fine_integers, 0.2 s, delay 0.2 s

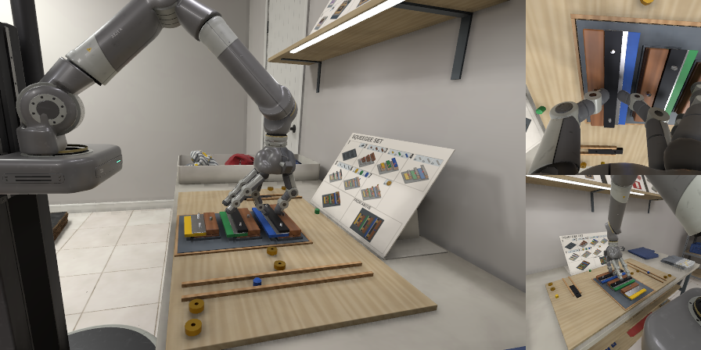R 604 -40 70, -1 1 -100, -100 -10 1, 13, tips 0 -19 176, 30 124 157, 0 17 178, -30 124 157. Base. Camera 449 -776 341, 16 96 -23, 99 -16 4
60447,-3997,7000,-23232,21065,251,1314,0,-1931,17570,3034,12422,15679,0,1713,17785,-3034,12445,15715,0,0,0

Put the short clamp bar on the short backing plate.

61125,-1170,9014,-26301,17095,947,7988,0,-5362,17585,3034,12432,15667,0,5138,17796,-3034,12460,15736,0,0,3
